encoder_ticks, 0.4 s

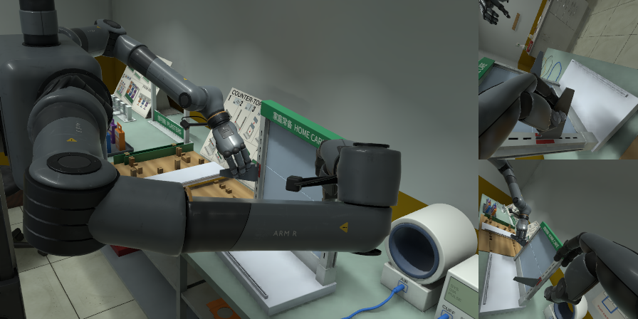R joints -49 83 39 94 -21 69 90, 416 -432 410, 28 41 -87, 48 73 50, 50, tips 17 13 124, 27 80 125, 6 80 125, -16 80 121. L joints 71 67 -86 119 90 -26 -44, 524 48 205, 35 -11 -93, 15 99 -6, 0, tips 17 -41 123, 24 -54 125, 6 -53 125, -13 -52 121. Torso joints 786. Base. Camera -79 -957 764, 47 78 -41, 87 -50 5
1487,2996,2487,3114,1805,2836,3072,50,17,13,124,27,80,125,6,80,125,-16,80,121,2851,2806,1066,3402,3070,1752,1543,0,17,-41,123,24,-54,125,6,-53,125,-13,-52,121,786,0,0,2048

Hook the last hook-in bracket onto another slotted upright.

1488,2997,2486,3114,1806,2836,3071,50,17,13,124,27,80,124,6,80,125,-15,80,121,2843,2801,1062,3397,3059,1759,1543,0,21,-70,108,22,-32,113,6,-44,120,-13,-49,119,786,0,0,2048
